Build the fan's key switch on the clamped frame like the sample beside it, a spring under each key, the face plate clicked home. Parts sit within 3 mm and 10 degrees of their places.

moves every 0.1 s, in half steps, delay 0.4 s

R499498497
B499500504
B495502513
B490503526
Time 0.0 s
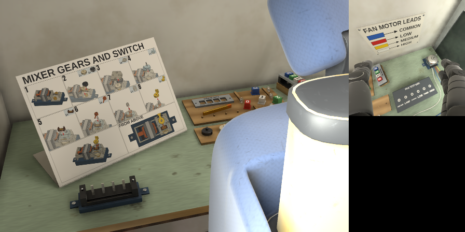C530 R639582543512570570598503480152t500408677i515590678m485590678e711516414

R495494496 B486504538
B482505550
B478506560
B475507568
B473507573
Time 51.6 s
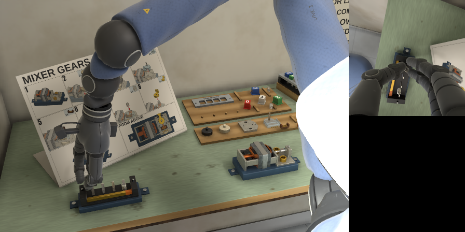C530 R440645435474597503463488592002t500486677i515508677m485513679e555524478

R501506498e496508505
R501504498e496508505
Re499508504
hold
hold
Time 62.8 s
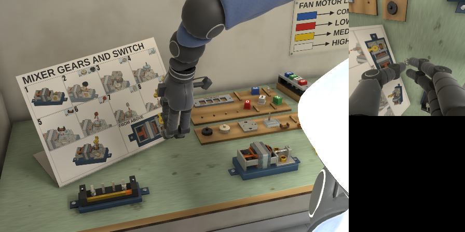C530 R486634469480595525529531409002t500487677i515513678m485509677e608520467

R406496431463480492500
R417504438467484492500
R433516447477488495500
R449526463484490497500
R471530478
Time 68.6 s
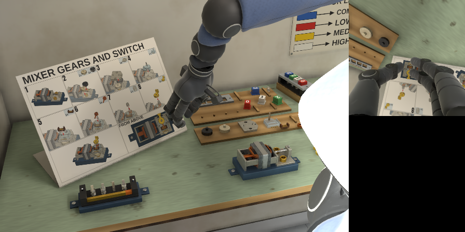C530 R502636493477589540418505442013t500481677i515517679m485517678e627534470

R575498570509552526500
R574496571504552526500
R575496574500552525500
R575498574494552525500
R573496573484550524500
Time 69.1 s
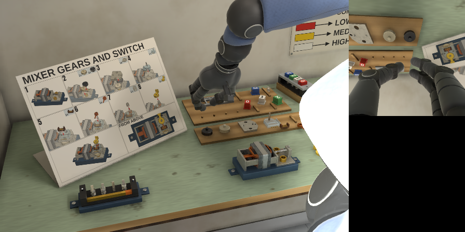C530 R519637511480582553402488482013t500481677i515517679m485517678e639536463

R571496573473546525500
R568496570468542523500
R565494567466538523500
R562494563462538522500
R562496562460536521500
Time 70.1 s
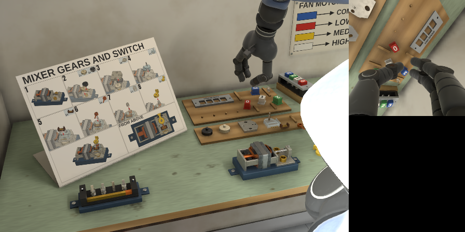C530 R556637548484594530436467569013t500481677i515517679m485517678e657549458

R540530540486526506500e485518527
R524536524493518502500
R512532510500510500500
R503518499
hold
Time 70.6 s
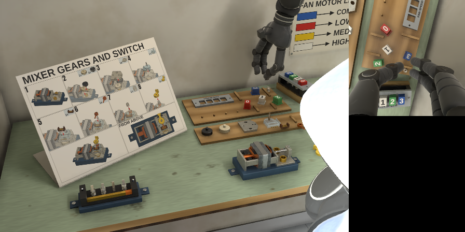C530 R572641565475597506467486593013t500481677i515517679m485517678e651552465

R501496498500500500500
hold
hold
R499498497504506489500
R499498497505512478500
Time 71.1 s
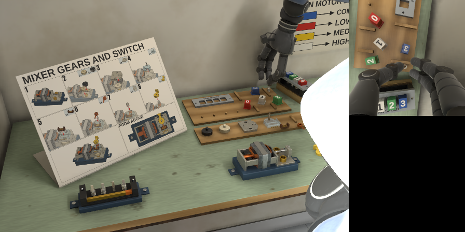C530 R574647567475597506473487596013t500481677i515517679m485517678e652555466

R499496497506514475500e448454513
R501498498506514475500e436440509
R501498496506514475500
R501498496506514475500
R503500499504512474500
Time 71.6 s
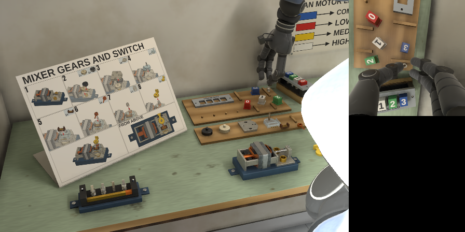C530 R574647568484598509478488597013t500481677i515517679m485517678e646549467

R501500498504512474500
R501498498506514473500
R501498496506514475500
R501498498503508484500
R501498498
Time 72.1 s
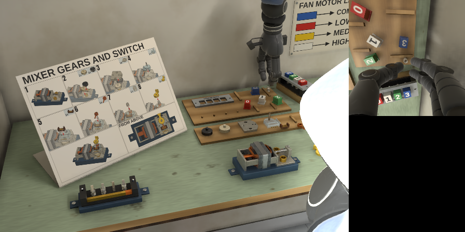C530 R575648568507599514486487598013t500481677i515517679m485517678e634540469

hold
hold
R501502496502506501500e486498506
R501508496502512501500e477494505
R501512496e477494507
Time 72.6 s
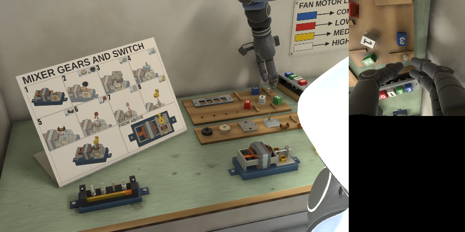C530 R576648568525596515492486599013t500481677i515517679m485517678e623536474

R501514498e483498507
R501514498
R501512496
R501508498
R501506498
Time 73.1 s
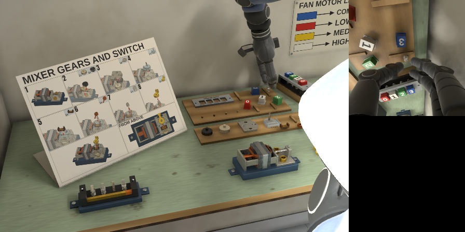C530 R576650567525596515498485599013t500481677i515517679m485517678e620534473

hold
hold
hold
Rt500506500i500494500m500495500
hold
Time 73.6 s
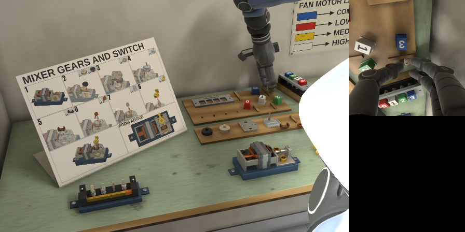C530 R576654568525596515498485599013t500481677i515517679m485517678e620534474

Rt500506500i500494500m500494500
R501498498t500506500i500493499m500494500
Rt500500499i500498499m500494500
Rt500503498i500496498m500499499
Rt500504498i500494498m500500499
hold
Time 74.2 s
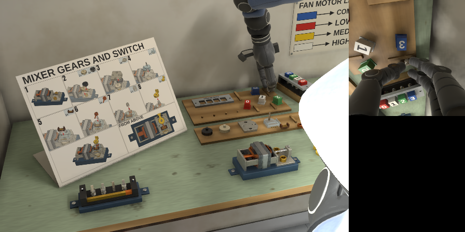C530 R576654568525596515498485599004t500486677i515514679m485513678e620534474

Ri500494498
Rm500499500
hold
hold
R501476496
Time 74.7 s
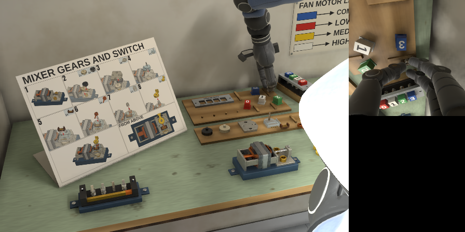C530 R576654568525596515498485599001t500488677i515513679m485509678e620534474

R500456494
R486438483502492501500
R473434466503482503500m500501500
R453444443510474507500e541472450
R436462423520466510500e567482441
R424478413529462513500e584498440
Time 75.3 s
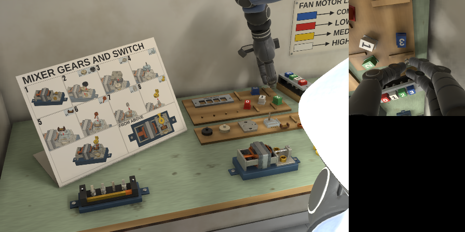C530 R576649567525596515497485599001t500488677i515513679m485508678e619533472

R423488411534460513500e587510443
R421494410536458511500e576516452
R419498410535458509500e559518464
R418496407529458503500m500499500e540516481
R416496407521458498500e539556523
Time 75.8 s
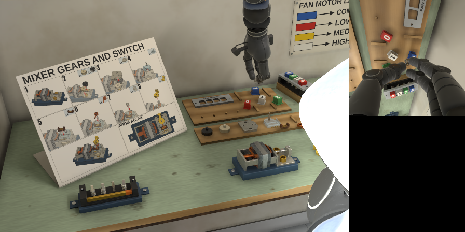C530 R558638548508591541468464588001t500488677i515513679m485509678e636526455

R415496410513458493500e534588559
R418496415504460489500e502564561
R414492414495460484500
R411490411487458481500
R411492411483458480500
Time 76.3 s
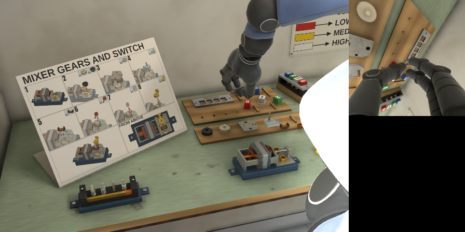C530 R538636526489579560443445561001t500488677i515513679m485508678e646530451

R412492414483458480500
R412492414485456483500e434480530
R411492411486454483500e433478525
R413492410488454486500e428478523
R413492410490456486500e424476520
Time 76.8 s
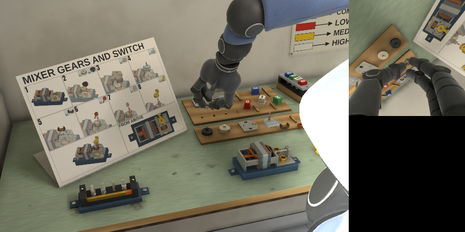C530 R516635503481585549416460537001t500488677i515513679m485508678e637534462

R411492411489456488500e422474515
R411492411489456488500
R412490412490456491500
R413492410492458493500
R414492412494460494500
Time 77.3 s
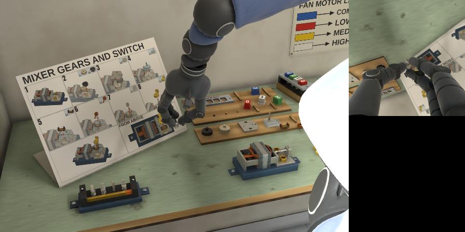C530 R490634477478592531403477499001t500488677i515513679m485508678e611522467

R414494412494462494500
R421500419497466497500e416508526
R430508428498470499500e423544560
R446520445499476502500e433542552
R459530458499480502500e441534540
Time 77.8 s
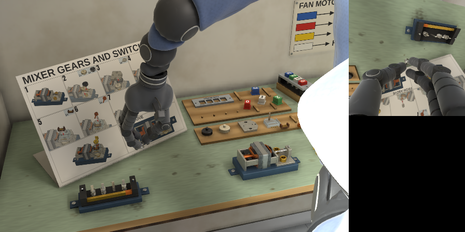C530 R470632456478595520407485467001t500488677i515513679m485508678e591514465

R475532471501488503500e457542543
R490532486499494502500e473542540
R497520495e490526524
Re501512511
hold
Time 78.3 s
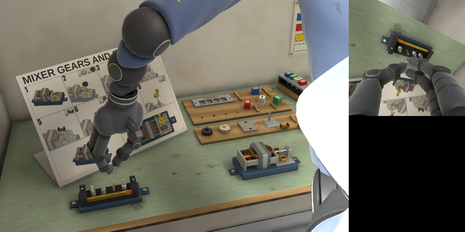C530 R455637440475596514417486446001t500488677i515513679m485508678e569517472

hold
R500500500
R500506500502500501500
R503508499
R503506497
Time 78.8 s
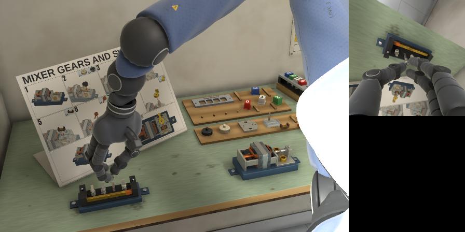C530 R454641439474596514418485445001t500488677i515513679m485508678e565522476

R501506498
R501508498
R501510498
R501508498t500502500
R501508498
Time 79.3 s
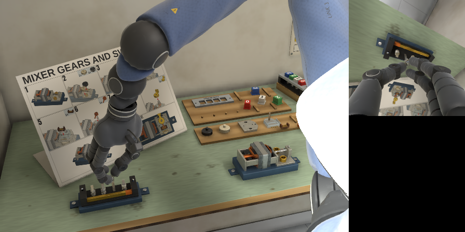C530 R454643439474595514418486445000t500488677i515513679m485508678e565522476

R501508498t500501500i500499500
R501510496t500502500i500498500m500499500
R501508496
R503506499
Rt500501499m500498499
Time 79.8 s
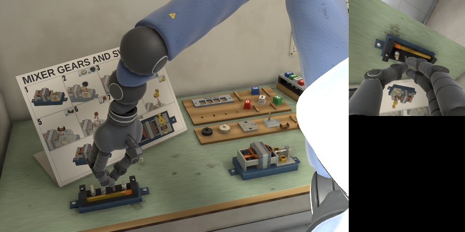C530 R454646439474595514418486445000t500492676i515508677m485508678e563523477

hold
hold
hold
Rm500499500
Ri500499500
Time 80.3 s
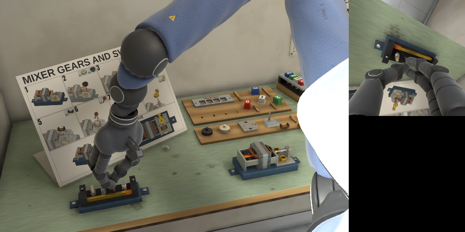C530 R454647439474595514418485445000t500493675i515508678m485508677e562523478

Rt500499500i500501500m500501500
Rt500498500i500502500m500502500
Rt500496500i500503500m500504500
Rt500495501i500504500m500505500
Rt500491501i500508500m500507500
Rt500490501i500507500
Rt500494501i500504500
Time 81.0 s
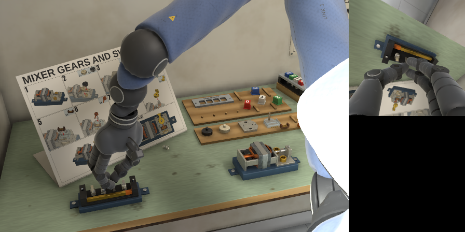C530 R454648439474595514418486445000t500493675i515509678m485508677e562523478

Rm500502501
R501496498
hold
hold
R501484496
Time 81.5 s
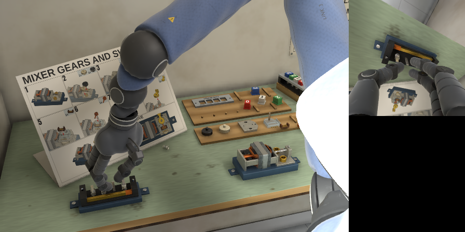C530 R454648439474595514418486445012t500481676i515517678m485515677e562524478

R501468498
R503450499501498498500
R507442504501494496500
R525446527500482492500
R546460552502470486500
R566480575502460482500e578544533
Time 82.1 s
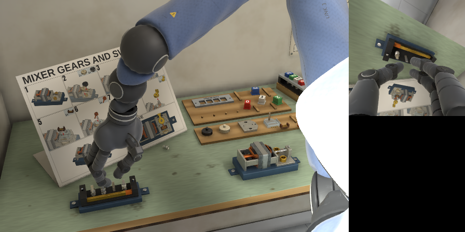C530 R454642440474596514418486445013t500481676i515517678m485517678e565522476

R576498587502454480500
R577510589500450479500
R576512585500448479500e555518505
R571512581500452481500e547492485
R567510573499458483500e536492486
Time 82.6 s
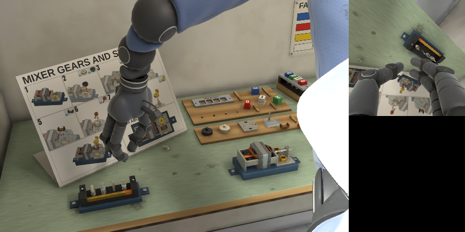C530 R465634452481598509433494426013t500481676i515517678m485517678e579525479

R559510565498464485500e526492485
R551510558499470489500e515472471
R541506544500478492500e509470471
R530502532500486494500
R517502518499492496500
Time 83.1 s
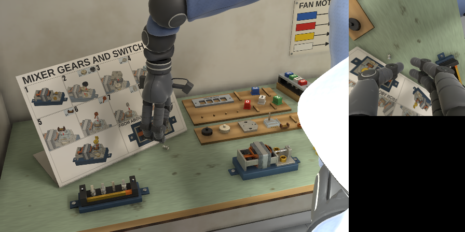C530 R483638474494600501470500405013t500481676i515517678m485517678e595531481

hold
hold
R501496496
hold
hold
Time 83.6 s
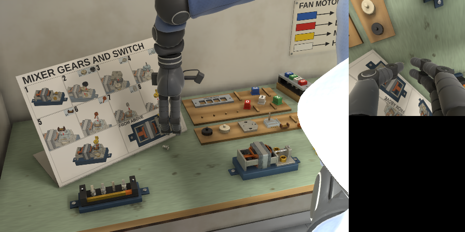C530 R491640483500600499485499401013t500481676i515517678m485517678e599527476

Rt500496502i500504502m500504501
Rt500479507i500521506m500521506
Rt500453507i500544506m500542505
Rt500443501i500562500m500561500
Rt500451494i500549495m500549495
Rt500471493i500533493m500535493
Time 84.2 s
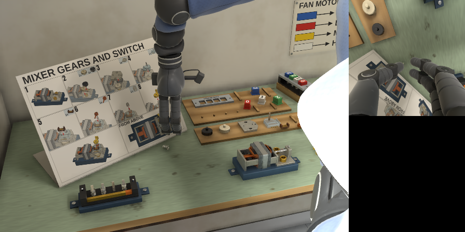C530 R491640483500600500485500401014t500481677i515518678m485517678e598526476

Rt500483495
hold
hold
Rt500509500i500492500m500491500
R501498498t500513500i500488500m500487500
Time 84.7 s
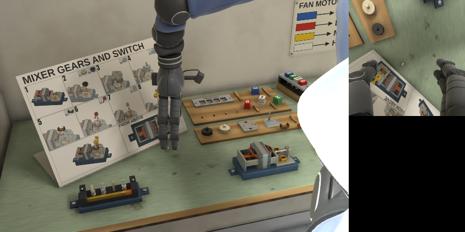C530 R491640483500600500485500401146t500415679i515584680m485583680e598526476

Ri500489500m500488500
Rt500509499i500490499m500489500
Rt500507500i500490500m500488500
Rt500507500i500489500m500488500
Rt500506500i500489500m500489500
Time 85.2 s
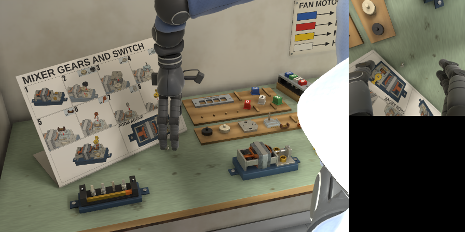C530 R491640483500600500485500401144t500415678i515582679m485582678e598526476

Rt500507500i500489500m500488500
Rt500508500i500489500m500488500
Rt500508500i500489500m500488500
Rt500509500i500489500m500488498
Rt500509499i500489497m500488492
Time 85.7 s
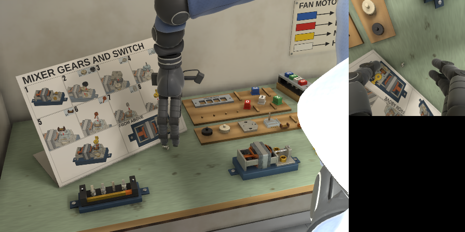C530 R491640483500600500485500401113t500428677i515564678m485563678e598526476

Rt500509500i500488492m500488487
Rt500509500i500488487m500488485
Rt500510499i500488485m500489489
Rt500511493i500489490m500490495
Rt500512488i500490495m500491499
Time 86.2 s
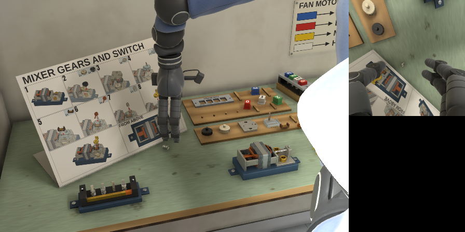C530 R491640483500600500485500401085t500440677i515549678m485545675e598526476

Rt500513484i500491499m500488500
Rt500512488i500488499m500494499
Rt500509493i500494499m500494499
Rt500506498i500494499
Rt500505500i500497500
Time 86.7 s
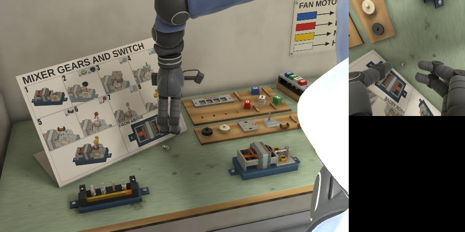C530 R491640483500600500485500401050t500457670i515530661m485528661e598526476

Rt500505500
Rt500507500
Rt500506500
Rt500505500
Rt500503499i500497499m500497499
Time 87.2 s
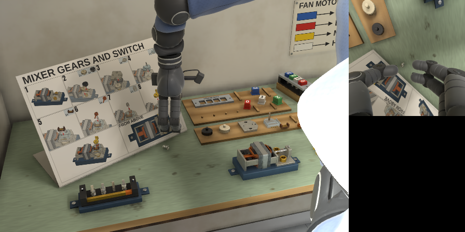C530 R491640483500600500485500401025t500472658i515519660m485519660e598526476

Rt500502500i500501500m500500501
Rt500503499i500498499m500498499
R501498498t500501501i500501501m500501501
R501500498i500501500
R501500498
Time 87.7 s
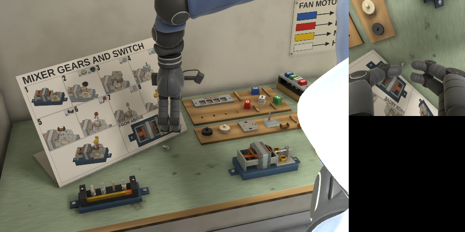C530 R491640483500600500485500401016t500479658i515517660m485518659e598526476

R501500498
R499500497
R498502499
R500502500
R500502500
R500502500502498501500
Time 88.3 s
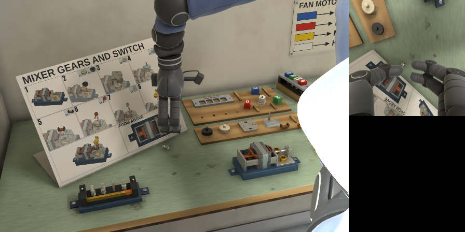C530 R491641483500600500485500401015t500480659i515519660m485518660e598527476

R498502499
R498504499
R498504499
R500504500
R500504500
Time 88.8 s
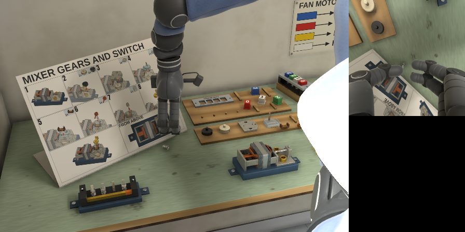C530 R491642484500600500486500401015t500480659i515519660m485518660e597527477

R498504499
R498504499
R498504499500498500500
R497506501
R497506501
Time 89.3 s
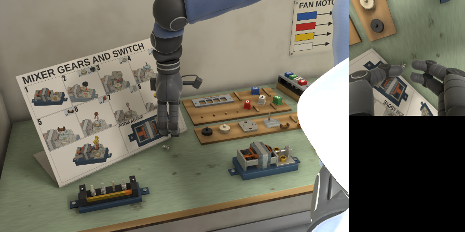C530 R490644484500600500486500401015t500480659i515519660m485518660e596528478

R498506499
R498504499
R498504499
R497504501
R497506501500498500500
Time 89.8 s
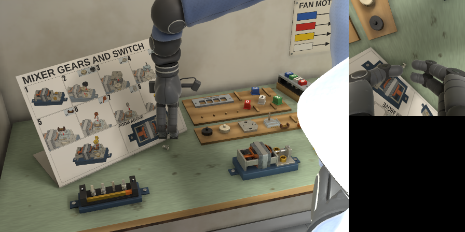C530 R489646485500600500487500401015t500480659i515519660m485518660e595529479

R498506499
R498506499
R498504499
R500504500
R500504500502498501500
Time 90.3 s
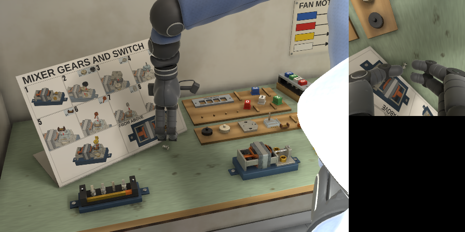C530 R488649486500600500487500401015t500480659i515519660m485518660e594530480

R498504499
R498504499
R498504499
R500502500
R500502500
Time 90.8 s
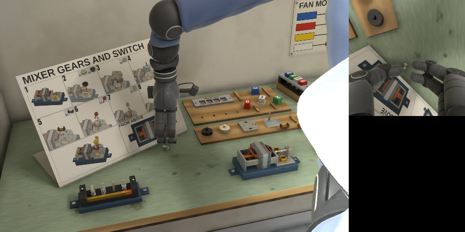C530 R488651486500600500488500401015t500480659i515519660m485518660e593530481

R500502500
R498502499
R498502499
R501502498
R501500498500498500500
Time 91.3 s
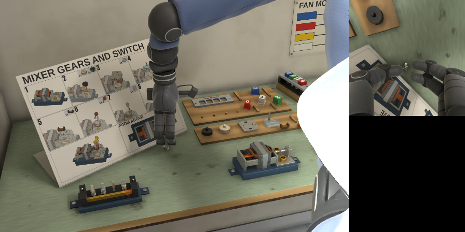C530 R487652487500600501488501401015t500480659i515519660m485518660e592531481

R501500498
hold
R501498498
R501498498
hold
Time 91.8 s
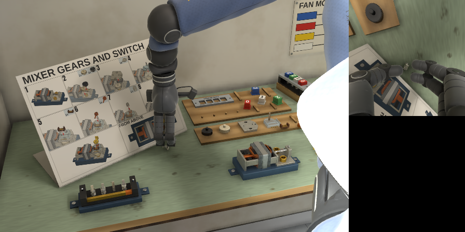C530 R487653487500600500489500401015t500480659i515519660m485518660e591532482

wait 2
R498508499500504500500
R498518499
R500522500500504500500
R501518498
R501514496
R501512496
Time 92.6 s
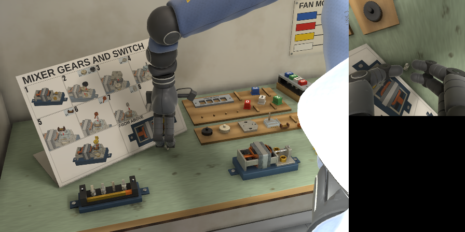C530 R486656488500600500487500401015t500480659i515519660m485518660e590533483

R501510498
R500508500
hold
hold
hold
